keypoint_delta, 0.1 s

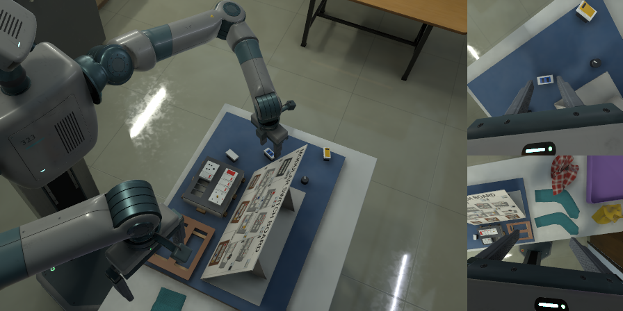R -133 854 301, 0 100 0, -65 0 -76, 128. L 166 1254 878, 13 98 11, 65 0 -76, 60. Base. Camera 2133, 2 83 56, 100 -3 0

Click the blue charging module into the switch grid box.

R500500500500501500500500500 L499511499 B500500500
